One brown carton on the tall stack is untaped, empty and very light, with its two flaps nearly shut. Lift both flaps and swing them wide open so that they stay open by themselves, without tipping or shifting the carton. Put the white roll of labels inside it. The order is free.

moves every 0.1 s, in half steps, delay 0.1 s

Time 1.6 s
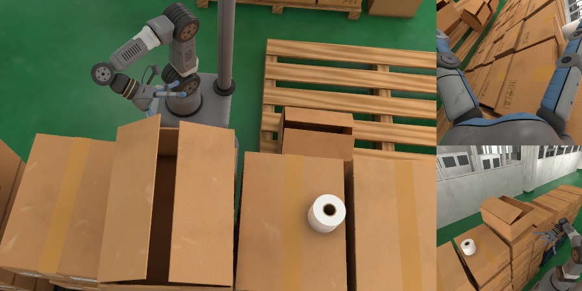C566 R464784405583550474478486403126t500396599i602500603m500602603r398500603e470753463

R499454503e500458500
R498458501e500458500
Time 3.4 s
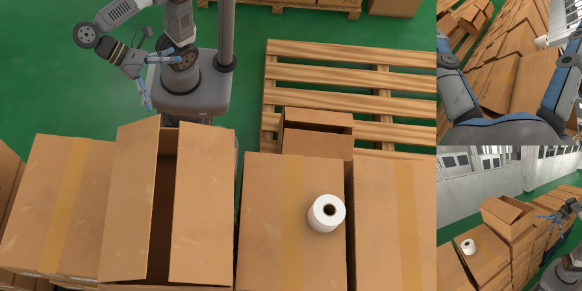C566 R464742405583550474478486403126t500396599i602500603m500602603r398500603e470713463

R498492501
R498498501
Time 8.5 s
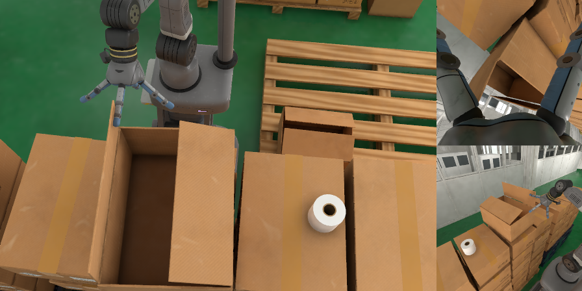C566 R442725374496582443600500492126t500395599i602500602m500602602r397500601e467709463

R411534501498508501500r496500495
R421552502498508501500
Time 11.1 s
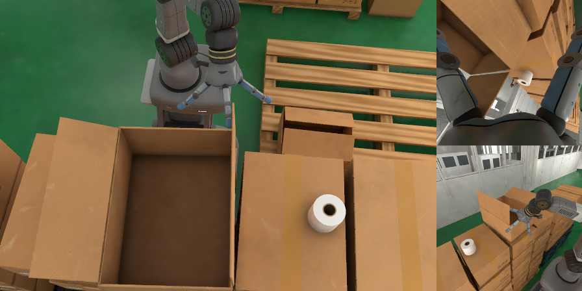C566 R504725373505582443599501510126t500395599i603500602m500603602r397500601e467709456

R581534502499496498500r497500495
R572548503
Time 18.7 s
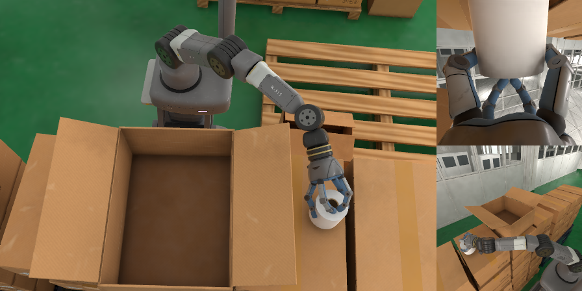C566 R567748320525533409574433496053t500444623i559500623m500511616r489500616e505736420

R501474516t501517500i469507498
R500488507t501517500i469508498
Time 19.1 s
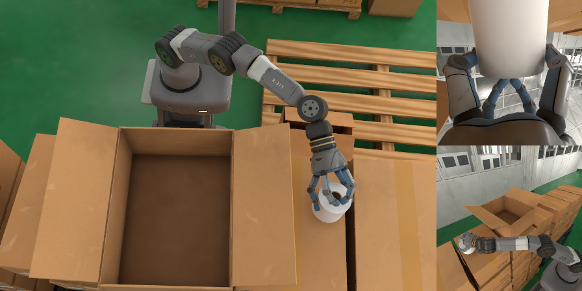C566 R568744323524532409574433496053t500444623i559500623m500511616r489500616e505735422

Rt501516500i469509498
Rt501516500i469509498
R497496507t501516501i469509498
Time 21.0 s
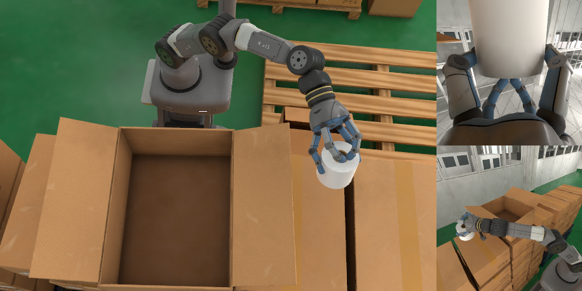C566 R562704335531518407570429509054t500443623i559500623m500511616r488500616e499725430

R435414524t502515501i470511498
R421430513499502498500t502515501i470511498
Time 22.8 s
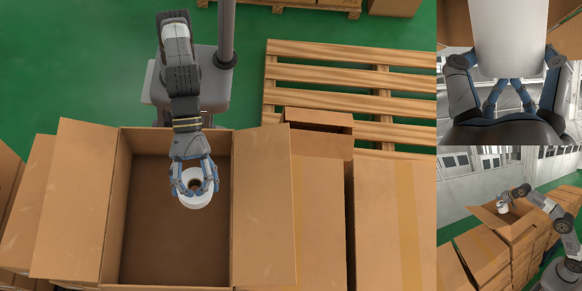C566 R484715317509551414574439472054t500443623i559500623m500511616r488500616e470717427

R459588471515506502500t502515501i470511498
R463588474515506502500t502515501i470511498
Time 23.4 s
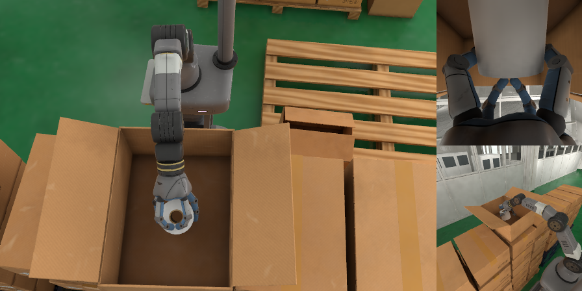C566 R473744308504563423573445459054t500443623i559500623m500511616r488500616e467721419

R498532508t502515501i470511498
R497520518t502515501i470511498
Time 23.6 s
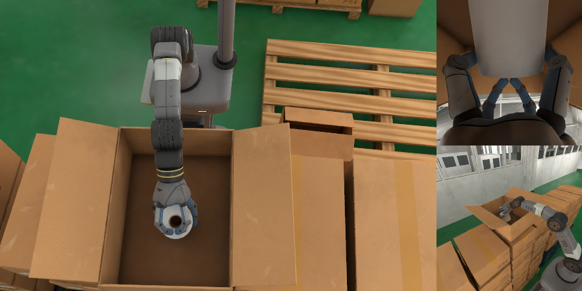C566 R473749307504564423573446458054t500443623i559500623m500511616r488500616e467721419

R497514525t502515501i470511498
R496506524t502515501i470511498
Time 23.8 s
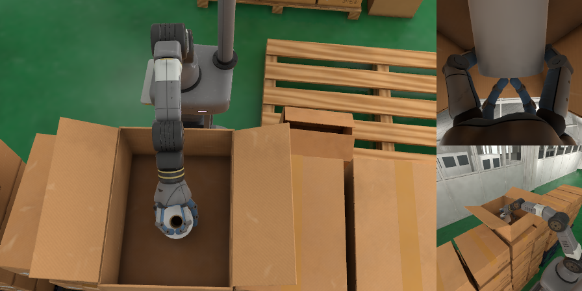C566 R473752309504564423573446458054t500443623i559500623m500511616r488500616e467720421

R498502515t502515501i470511498
Rt502515501i470511498
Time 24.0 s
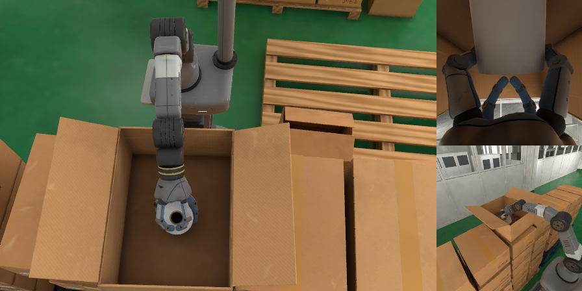C566 R473753311504564423573445459054t500443623i559500623m500511616r488500616e467718423

Rt502515501i470511498
Rt502515501i470511498
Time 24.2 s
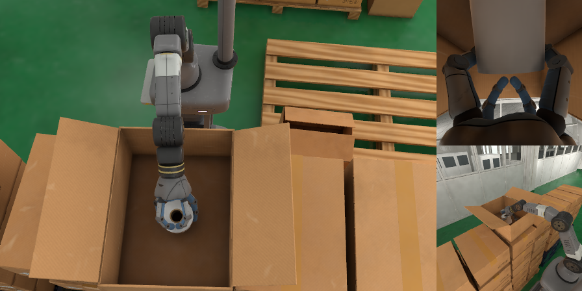C566 R473753312504564423573445459054t500443623i559500623m500511616r488500616e467718424

R498502501t501508501i485503501
R498504501t500501500i500500501
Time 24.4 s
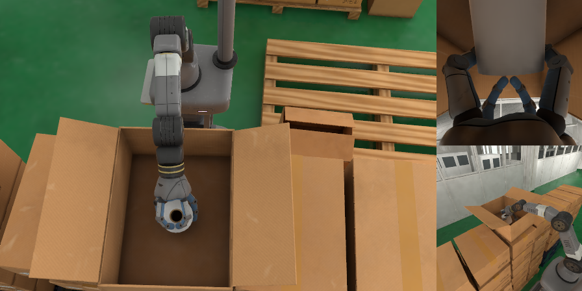C566 R473753312504564423573446458054t500443623i559500623m500511616r488500616e467718424

Rt500498500i502500500m500502500r498500500
R499504498t500496500i503500500m500504501r496500501
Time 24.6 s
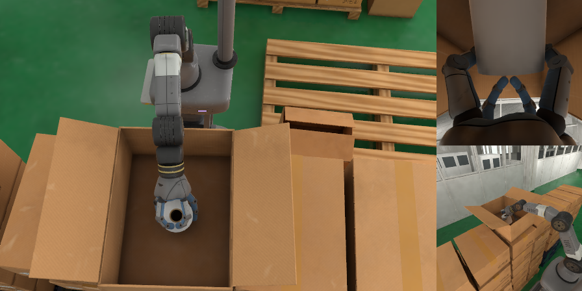C566 R473753312504564423573446458055t500442623i560500623m500511616r488500616e467718424

Rt500492500i509500500m500519504r481500504
Rt500482498i522500494m500546508r454500508
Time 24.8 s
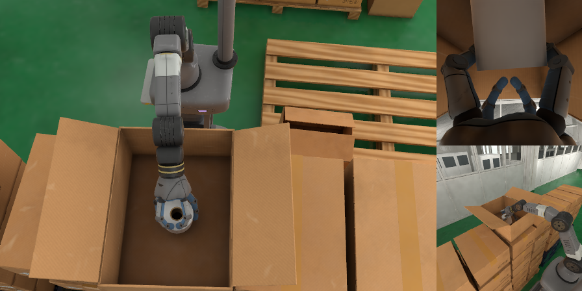C566 R473754312504564424573446458059t500439622i562500623m500512616r487500616e467718423

Rt500474490i531500484m500554505r446500505
Rt500487495i520500488m500544500r456500500
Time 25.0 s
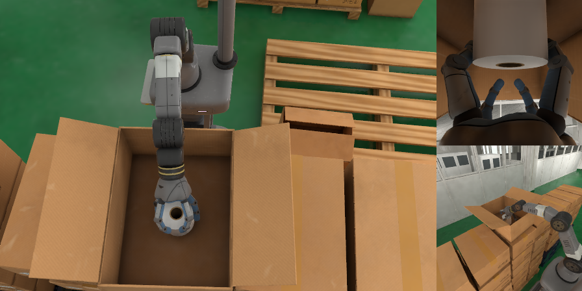C566 R473754311504564424573446458085t500431622i572500622m500529622r470500622e467718423

R496482509t500498499i507500495m500528495r473500495
R496458517t500506504i496500502
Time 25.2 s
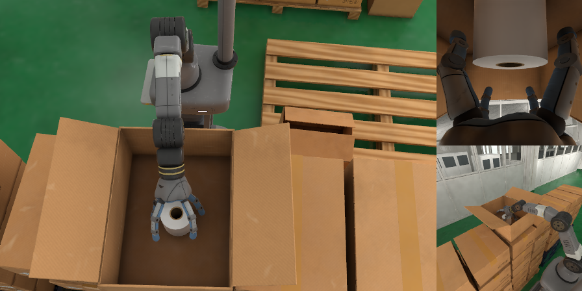C566 R473754311504564424573446458126t500416616i589500613m500564624r435500624e467718423

R497434525i492500506
R495416534i490500507m500503499r497500499
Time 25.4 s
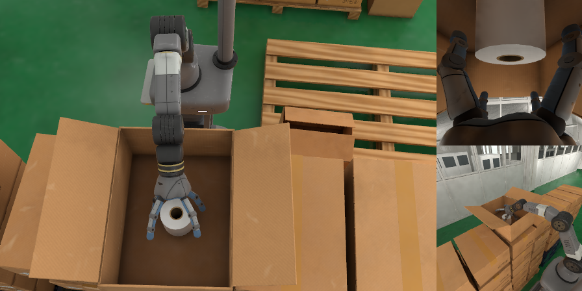C566 R473750313504564423573446458126t500419619i589500613m500575621r425500621e467718425

R493408542503500501500i491500506
R490406553506500501500
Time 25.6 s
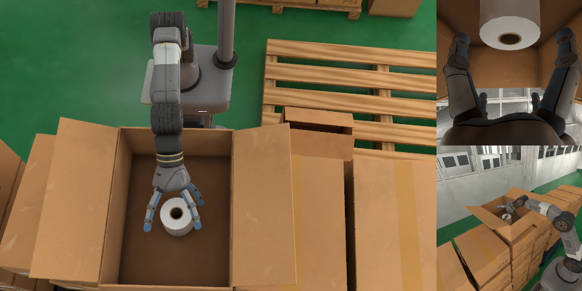C566 R472742316504564423573446458126t500422620i584500617m500577620r423500621e467716427

R490412565
R491420576504500500500
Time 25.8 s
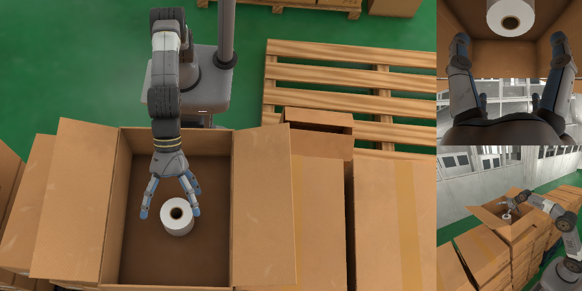C566 R472732321504566425573447457126t500422620i579500620m500578620r422500620e467715429

R491428585506500499500
R492436590507500500500
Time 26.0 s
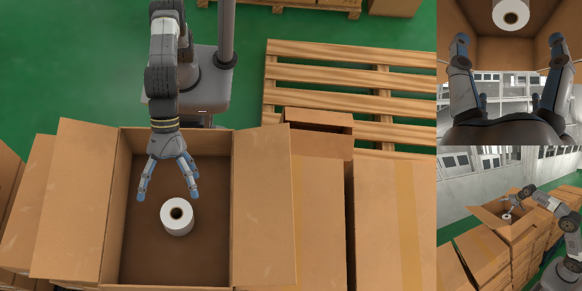C566 R471723329504567426573448456126t500422620i578500620m500578620r422500620e466713434

R492444590506500501500
R492448590506500501500
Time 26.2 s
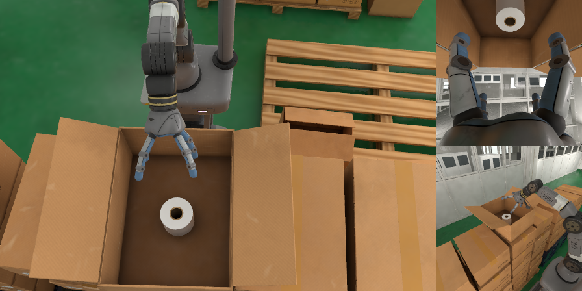C566 R471717339504569427573449455126t500422620i578500620m500578620r422500620e466711439

R493458580
R494468560
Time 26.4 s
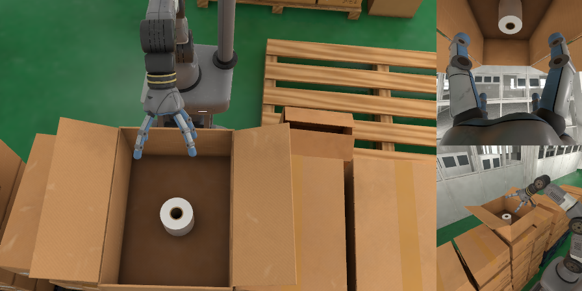C566 R470711348503570429573450454126t500422620i578500620m500578620r422500620e466710445

R494482536502500499500
R498492515
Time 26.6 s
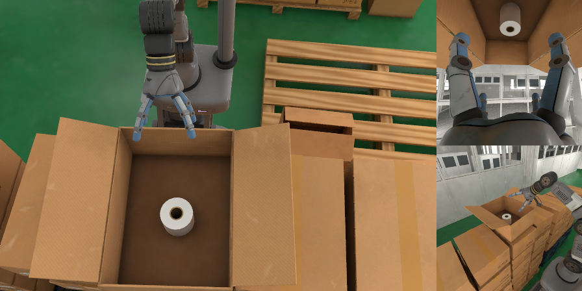C566 R470708355503570429573450454126t500422620i578500620m500578620r422500620e466709449

hold
R497498499
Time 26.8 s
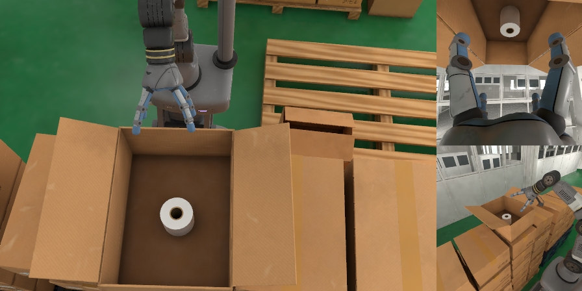C566 R470707357503571429573450454126t500422620i578500620m500578620r422500620e465709450

hold
hold
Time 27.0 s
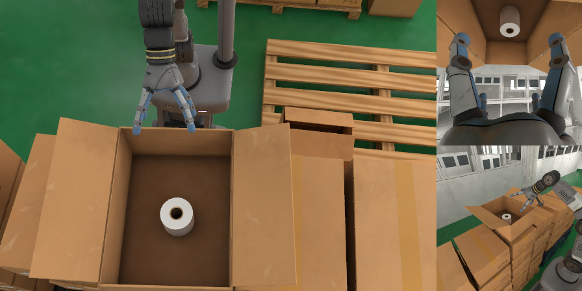C566 R470707357503571429573450453126t500422620i578500620m500578620r422500620e465709450

hold
hold
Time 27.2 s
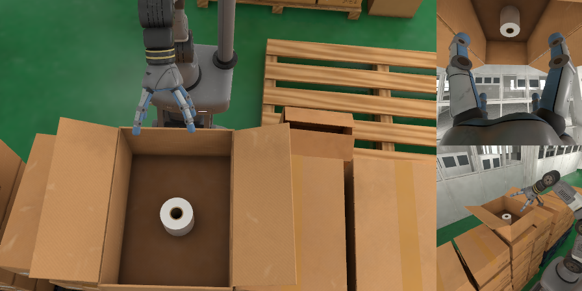C566 R470707357503571429573450453126t500422620i578500620m500578620r422500620e465709450

hold
hold
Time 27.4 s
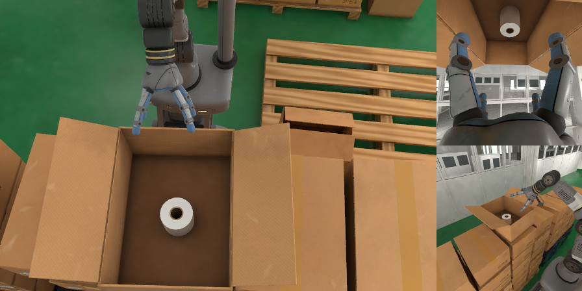C566 R470707357503571429573450453126t500422620i578500620m500578620r422500620e465709450

hold
hold
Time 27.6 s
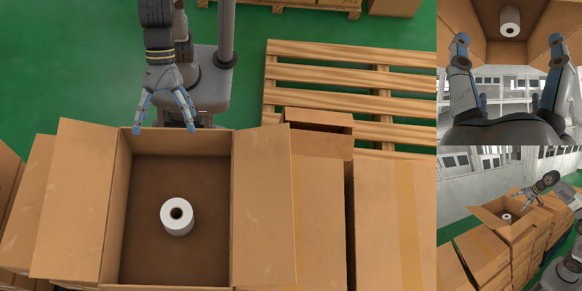C566 R470707357503571429573450453126t500422620i578500620m500578620r422500620e465709450

hold
hold
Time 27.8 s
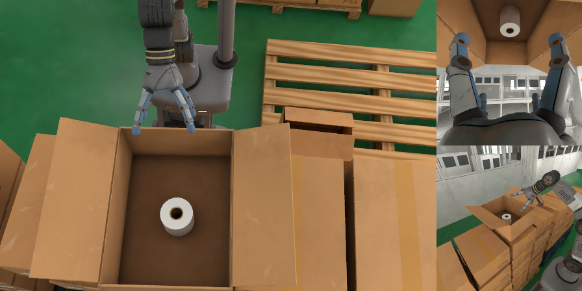C566 R470707357503571429573450453126t500422620i578500620m500578620r422500620e465709450

done
